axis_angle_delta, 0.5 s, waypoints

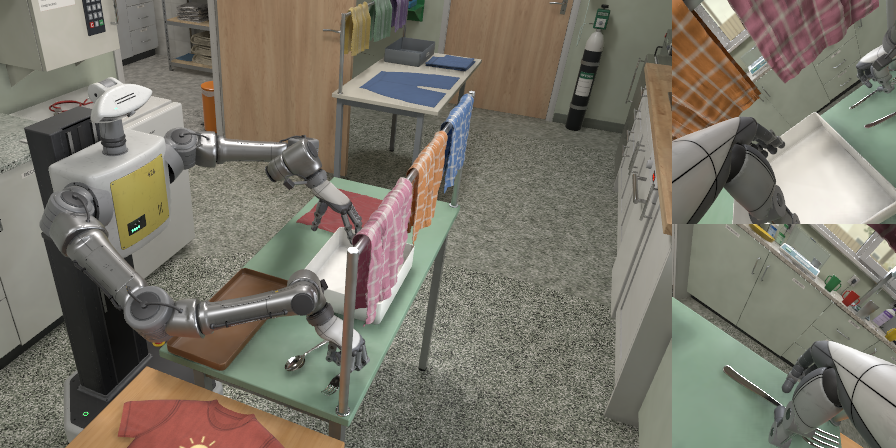R 830 -169 839, 0 0 -100, 100 -5 0, 10, tips 17 32 122, 18 69 123, 6 47 80, -11 43 71. L 661 137 999, 0 0 -100, -100 0 0, 104, tips 9 10 133, 25 -112 135, 7 -113 135, -11 -113 131. Base. Camera 1171 -1131 1847, -32 80 -51, 92 39 4

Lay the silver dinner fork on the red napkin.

right position: 0.1 -0.1 -1.7; gripper: 0.9; thumb: 0.0 0.0 0.0; index: 0.0 0.0 0.0; middle: 0.0 0.0 0.0; ring: 0.0 0.0 0.1
left position: 0.0 0.0 0.0
base: 0.0 0.0 0.0
